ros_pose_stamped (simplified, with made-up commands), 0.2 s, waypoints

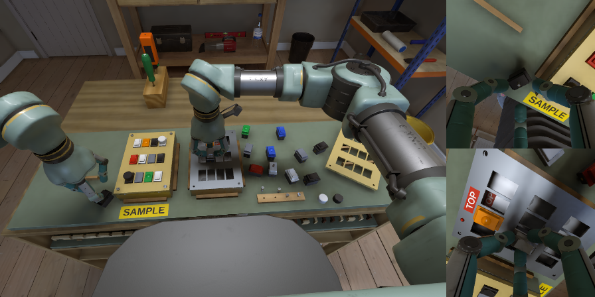R 480 9 85, 4 0 -100, -100 2 -4, 20, tips 0 -17 145, 17 9 146, -16 8 146. L 374 303 94, 0 0 -100, 89 -46 1, 38, tips 0 27 147, 23 -13 146, -23 -14 147. Base. Head -4 52. Camera 100 -3 582, 61 -4 -79, -7 -100 0
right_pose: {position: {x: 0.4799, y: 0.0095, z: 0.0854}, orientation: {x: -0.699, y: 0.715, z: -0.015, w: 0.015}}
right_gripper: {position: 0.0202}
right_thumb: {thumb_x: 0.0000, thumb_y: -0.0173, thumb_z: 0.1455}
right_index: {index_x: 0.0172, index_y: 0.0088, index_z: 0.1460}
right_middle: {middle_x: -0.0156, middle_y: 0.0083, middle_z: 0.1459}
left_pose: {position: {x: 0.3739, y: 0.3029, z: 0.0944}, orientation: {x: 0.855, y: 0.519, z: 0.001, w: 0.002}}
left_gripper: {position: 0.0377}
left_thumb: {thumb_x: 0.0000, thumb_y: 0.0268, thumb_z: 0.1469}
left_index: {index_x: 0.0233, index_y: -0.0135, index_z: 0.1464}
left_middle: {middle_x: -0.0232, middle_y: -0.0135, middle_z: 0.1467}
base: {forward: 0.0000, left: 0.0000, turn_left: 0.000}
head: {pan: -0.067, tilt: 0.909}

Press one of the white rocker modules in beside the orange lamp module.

right_pose: {position: {x: 0.4799, y: 0.0095, z: 0.0861}, orientation: {x: -0.699, y: 0.715, z: -0.015, w: 0.014}}
right_gripper: {position: 0.0252}
right_thumb: {thumb_x: 0.0000, thumb_y: -0.0201, thumb_z: 0.1455}
right_index: {index_x: 0.0201, index_y: 0.0104, index_z: 0.1461}
right_middle: {middle_x: -0.0184, middle_y: 0.0098, middle_z: 0.1460}
left_pose: {position: {x: 0.3739, y: 0.3030, z: 0.0943}, orientation: {x: 0.855, y: 0.519, z: 0.001, w: 0.002}}
left_gripper: {position: 0.0384}
left_index: {index_x: 0.0239, index_y: -0.0138, index_z: 0.1462}
left_middle: {middle_x: -0.0230, middle_y: -0.0140, middle_z: 0.1464}
base: {forward: -0.0001, left: 0.0001, turn_left: 0.000}
